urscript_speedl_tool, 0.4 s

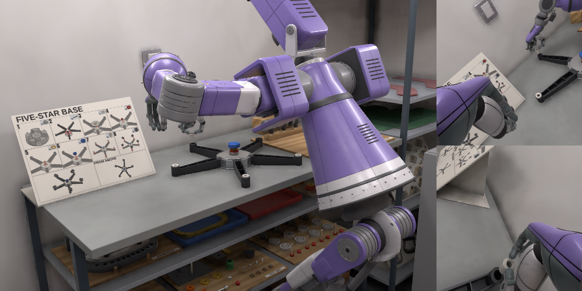R -129 508 1845, -5 100 0, -100 -5 8, 10, tips 15 29 107, 18 63 108, 7 45 62, -10 43 56. L -187 360 1417, 0 100 0, 41 0 -91, 0, tips 14 -41 123, 22 -50 125, 4 -50 125, -13 -51 122. Base. Camera 582, -1 29 96, 100 4 0

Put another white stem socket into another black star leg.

speedl(in_tool([-0.007, -0.009, 0.020, 0.00, 0.00, 0.00]), a=5) # right
rq_move(255) # right
set_thumb([0.000, 0.000, 0.000]) # right
set_index([0.000, 0.000, 0.000]) # right
set_middle([0.000, 0.000, 0.000]) # right
set_ring([0.000, 0.000, 0.000]) # right
speedl(in_tool([0.000, 0.000, 0.000, 0.00, 0.00, 0.00]), a=5) # left
rq_move(255) # left
set_thumb([0.000, 0.000, 0.000]) # left
set_index([0.000, 0.000, 0.000]) # left
set_middle([0.000, 0.000, 0.000]) # left
set_ring([0.000, 0.000, 0.000]) # left
set_base([0.000, 0.000, 0.000])
